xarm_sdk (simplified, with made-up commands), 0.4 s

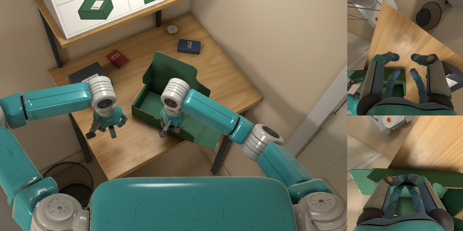R 447 9 920, 3 -2 -100, 94 35 2, 2, tips 0 -7 123, 7 0 123, 0 8 122, -7 0 122. L 413 210 980, 5 -4 -100, -27 96 -5, 37, tips 0 25 123, 25 0 123, 0 -25 123, -25 0 123. Base. Camera -149 93 2031, 50 -7 -87, -3 -100 6
right.set_servo_cartesian([446.6, 9.0, 919.8, 178.7, 1.9, 110.4])
right.set_gripper_position(13)
right.move_thumb(0.0, -7.0, 122.7)
right.move_index(6.6, 0.0, 122.8)
right.move_middle(0.0, 8.3, 121.8)
right.move_ring(-7.4, 0.0, 121.9)
left.set_servo_cartesian([412.6, 209.6, 980.4, -177.1, 2.4, -164.0])
left.set_gripper_position(251)
left.move_thumb(0.0, 25.4, 123.5)
left.move_index(25.1, 0.0, 123.0)
left.move_middle(0.0, -25.3, 123.4)
left.move_ring(-25.2, 0.0, 123.5)
base.move(0.0, 0.0, 0.0)

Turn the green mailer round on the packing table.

right.set_servo_cartesian([443.5, 6.3, 913.4, 178.6, 2.0, 110.3])
right.set_gripper_position(0)
right.move_thumb(-1.0, 8.0, 113.7)
right.move_index(-16.3, 4.0, 106.8)
right.move_middle(-3.0, -19.7, 97.8)
right.move_ring(15.5, 4.0, 104.4)
left.set_servo_cartesian([412.6, 209.5, 980.4, -177.1, 2.4, -164.0])
left.set_gripper_position(249)
left.move_thumb(0.0, 25.6, 123.5)
left.move_index(24.3, 0.0, 122.4)
left.move_middle(0.0, -25.4, 123.5)
left.move_ring(-25.4, 0.0, 123.5)
